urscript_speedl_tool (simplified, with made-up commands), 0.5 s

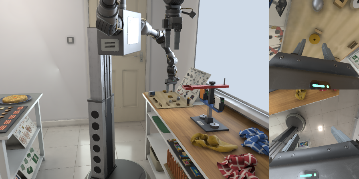R 166 70 1023, 0 100 0, 17 0 -98, 110. L 340 563 2039, 0 100 0, -91 0 -42, 57. Base. Camera 629, 0 26 97, 100 0 0

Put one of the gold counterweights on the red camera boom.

right: speedl(in_tool([0.000, 0.000, 0.000, 0.00, 0.00, 0.00]), a=5)
right: rq_move(0)
left: speedl(in_tool([-0.002, 0.000, 0.010, 0.00, 0.00, 0.00]), a=5)
left: rq_move(124)
set_base([0.000, 0.000, 0.000])
